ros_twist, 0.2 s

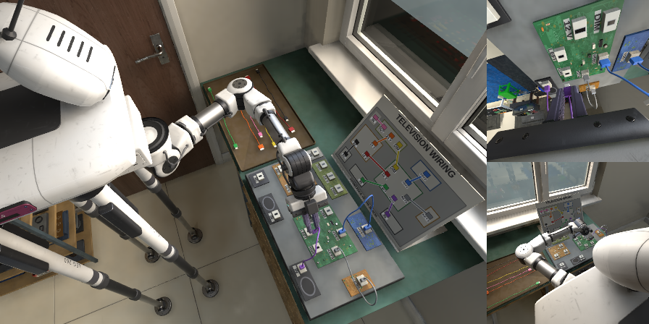R 601 -336 128, -1 -57 -82, 100 -3 1, 14. Base. Camera 377 -591 1006, 11 54 -83, 93 -36 -11

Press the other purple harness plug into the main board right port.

twist: {linear: {x: 0.014, y: -0.093, z: -0.024}, angular: {x: -0.53, y: 0.09, z: 0.07}}
gripper: {position: 0.000}
cmd_vel: {linear: {x: 0.000, y: 0.000}, angular: {z: 0.00}}
